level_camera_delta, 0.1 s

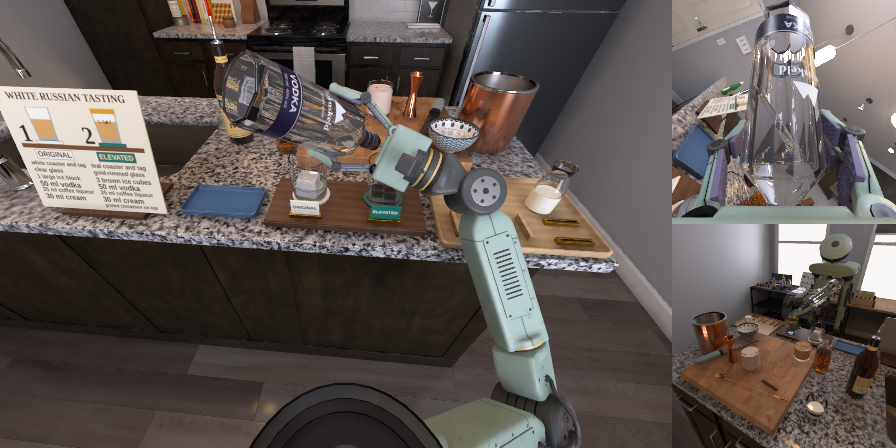R -12 180 395, -91 -32 28, 40 -85 34, 80. Base. Head 5 45. Camera 426, 0 71 71, 100 0 0

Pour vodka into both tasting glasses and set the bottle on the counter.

R500498500500500501485 B500500500
